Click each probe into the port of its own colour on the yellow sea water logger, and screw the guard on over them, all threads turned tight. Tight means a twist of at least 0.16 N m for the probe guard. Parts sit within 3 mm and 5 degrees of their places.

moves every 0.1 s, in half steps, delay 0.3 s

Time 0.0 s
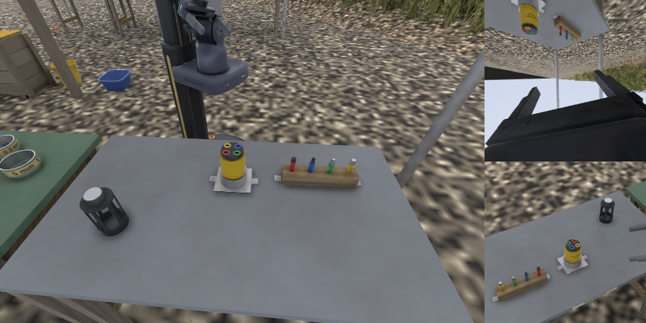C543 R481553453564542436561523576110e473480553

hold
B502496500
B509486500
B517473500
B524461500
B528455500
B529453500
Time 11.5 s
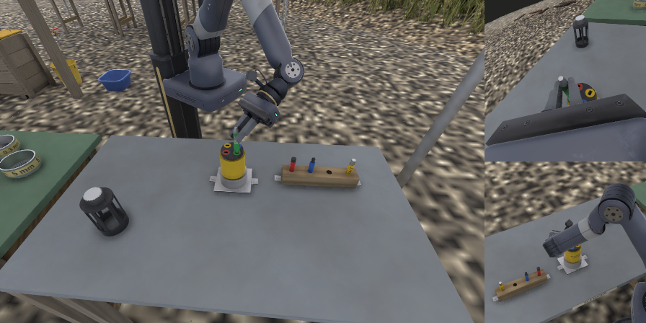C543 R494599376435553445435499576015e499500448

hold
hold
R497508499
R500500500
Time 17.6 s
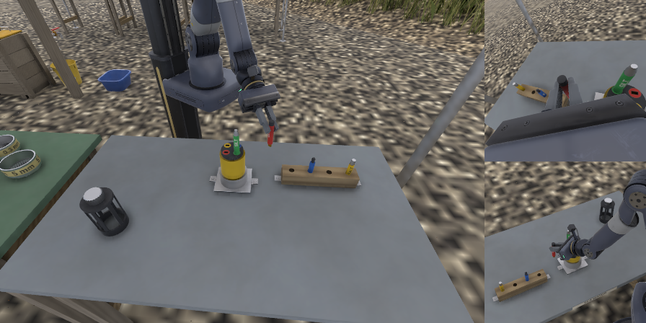C543 R520598385537553424410500456015e482488457

R448482511500460500500
R444482512501458502500
R441482511499454503500
R430484509499450503500
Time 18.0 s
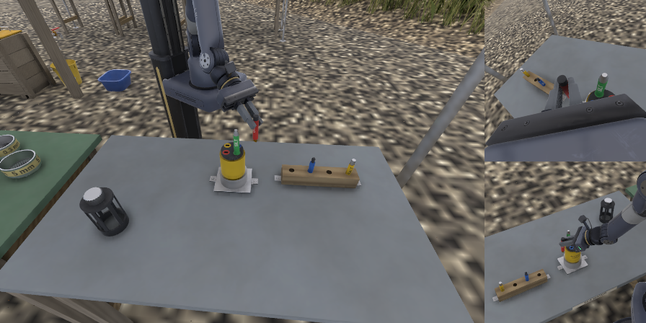C543 R510594387556552436425500434015e469486457

R432494493501452502500
R445506466501464502500
R471518450500478500500
R490522450500490500500
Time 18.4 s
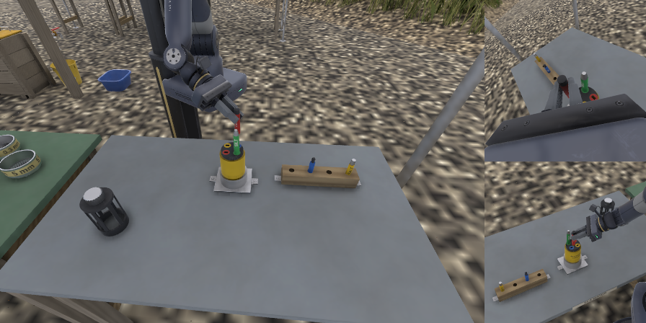C543 R497590388574553457450500413014e457486456

R499516465
R502506485
R501500497
hold
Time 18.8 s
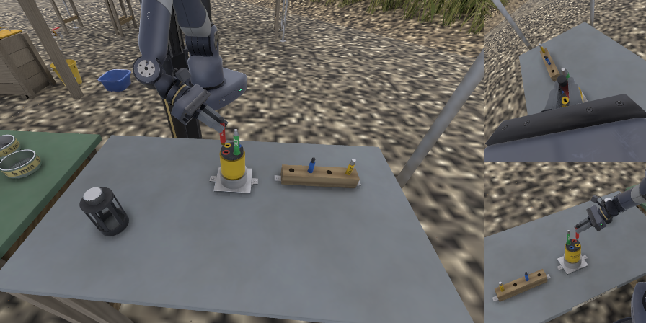C543 R489593379580553473467500405014e450493444

hold
hold
hold
R503500501
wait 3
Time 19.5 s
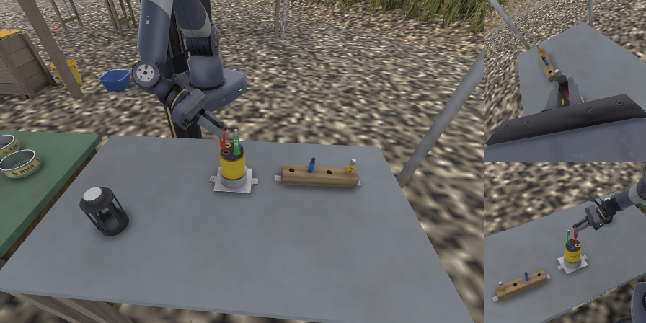C543 R489594377580553472467500406014e450495443

R507504503
R510510505
R509512504
R503508501
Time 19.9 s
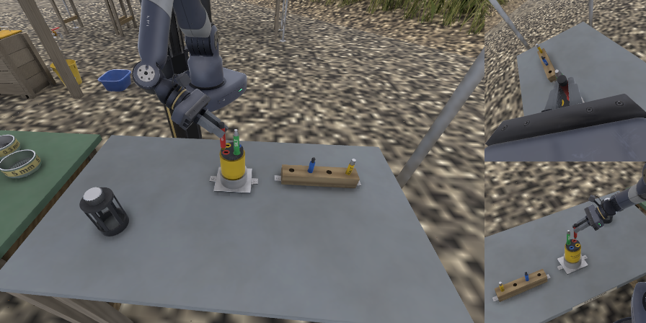C543 R489594377580553472467500406014e451495443

R500510500
R498510501
R499508503
hold
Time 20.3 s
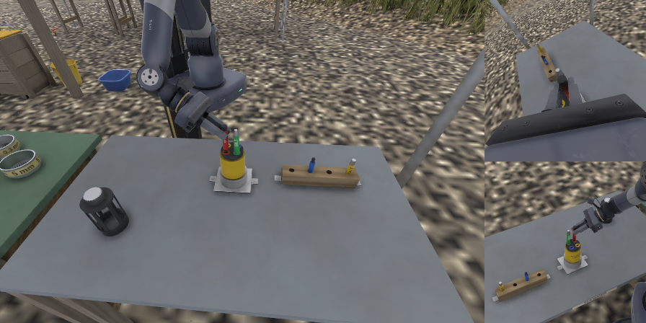C543 R491596378580553472467500406014e451496441

hold
R501510502
R501518502
R503524501
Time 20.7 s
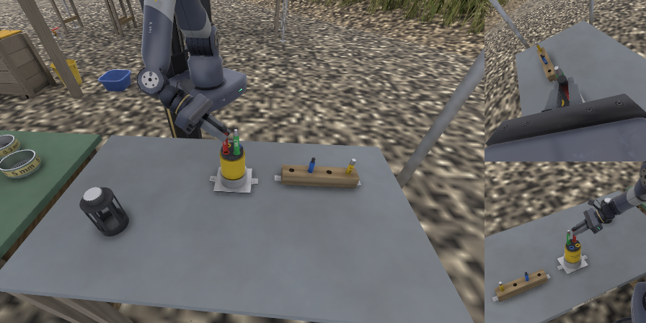C543 R490598378580553472467500406014e451496440

R506524501
R507524500
hold
hold
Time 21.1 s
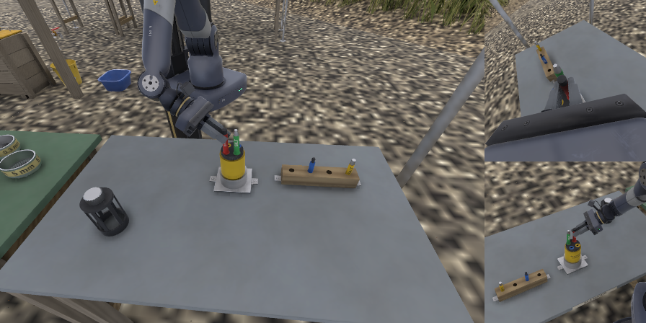C543 R491600378580552472467500406014e450497439

R503508501
R499500503
R499498503
R499498503501498502500
hold
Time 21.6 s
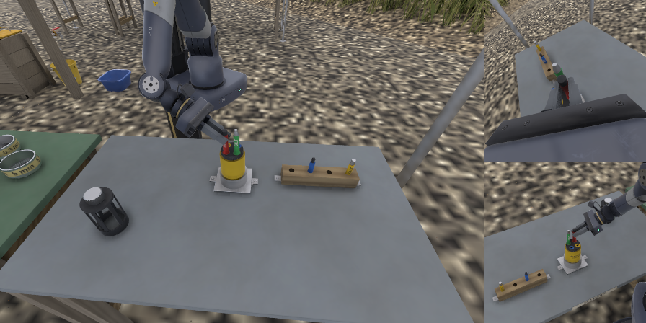C543 R491600378581552472467500406014e450498438

hold
R499498503500500500510
hold
hold
